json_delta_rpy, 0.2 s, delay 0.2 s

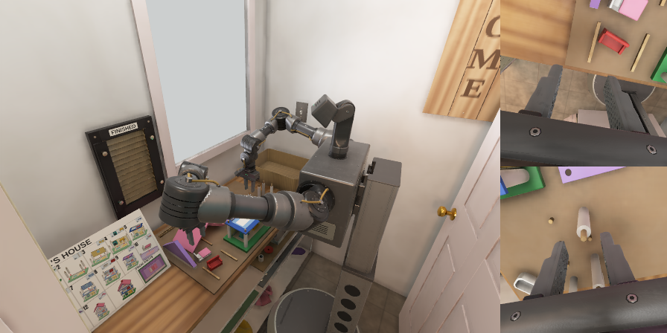R 519 -147 144, 0 0 -100, 99 -11 0, 36. L 448 369 242, 0 -1 -100, -11 -99 1, 46. Base. Camera -81 851 924, 45 -75 -48, -86 -51 -1

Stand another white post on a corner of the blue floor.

{"right": {"position": {"x": 0.0, "y": 0.3, "z": -23.8}}}
